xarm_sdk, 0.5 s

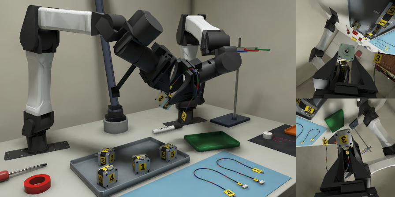R 313 44 224, -13 87 -48, -91 8 40, 21. L 294 70 185, -20 -93 -32, 92 -6 -40, 42. Camera 939 -328 366, -87 44 -23, 45 89 -1
right.set_servo_cartesian([312.5, 43.7, 223.6, 140.1, 51.4, -128.1])
right.set_gripper_position(243)
left.set_servo_cartesian([294.0, 69.8, 185.3, -129.2, 59.4, 133.0])
left.set_gripper_position(472)

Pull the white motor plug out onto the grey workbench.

right.set_servo_cartesian([309.2, 60.7, 219.8, 138.0, 53.8, -129.8])
left.set_servo_cartesian([294.0, 69.7, 185.3, -129.2, 59.4, 133.0])
left.set_gripper_position(359)
